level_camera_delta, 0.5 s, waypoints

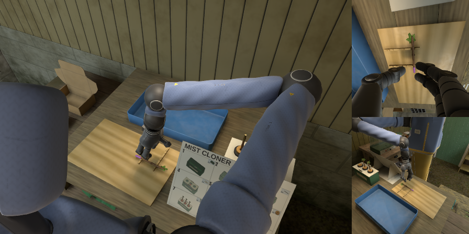R -121 937 674, -15 97 19, -60 6 -80, 23, tips 0 -23 177, 15 22 178, -15 22 178. Base. Camera 1068, -1 74 68, 100 1 0

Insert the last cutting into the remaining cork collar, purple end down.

R492589501488485492499t500500500i500500500m500500500 B500500500
